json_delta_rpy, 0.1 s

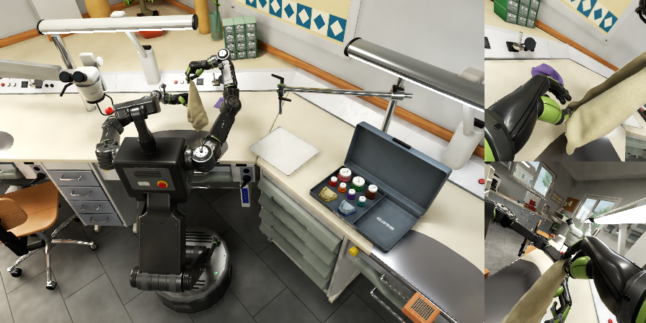R 523 -77 330, -27 54 -80, -13 80 58, 0, tips 13 59 117, 23 51 123, 4 42 118, -10 43 56, -22 42 51. L 563 -64 143, -41 -81 -42, -89 45 0, 12, tips 15 -34 124, 23 -61 125, 6 -61 125, -10 -40 66, -21 -39 59. Base. Camera -938 -536 1235, 69 10 -71, 8 -99 -6

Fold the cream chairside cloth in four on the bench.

{"left": {"grip": 0.00, "thumb": {"thumb_x": 0.3, "thumb_y": -10.3, "thumb_z": -3.4}, "index": {"index_x": -1.0, "index_y": 4.6, "index_z": -2.2}, "middle": {"middle_x": 0.0, "middle_y": 4.6, "middle_z": -2.2}, "ring": {"ring_x": -0.1, "ring_y": 0.2, "ring_z": -1.7}, "little": {"little_x": -0.8, "little_y": 0.0, "little_z": -2.2}}}
